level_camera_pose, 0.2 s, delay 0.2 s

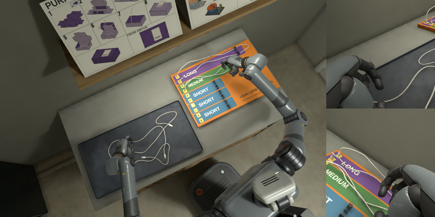R 293 1356 624, -18 97 -16, -58 2 81, 13, tips 17 26 107, 26 66 109, 6 43 75, -13 40 67. L -243 1404 210, 35 93 9, 30 -2 -95, 9, tips 18 -28 107, 26 -64 109, 6 -44 74, -13 -40 67. Base. Camera 1508, -5 96 29, 100 5 0
R573839406482597484442502581013t500500500i500500500m500500500r500500500 L439851302535593509530498405009t500500500i500500500m500500500r500500500 B500500500

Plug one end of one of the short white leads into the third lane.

R554836392472593475438502579013r500501500 L418853280506600502515501401009r500501499
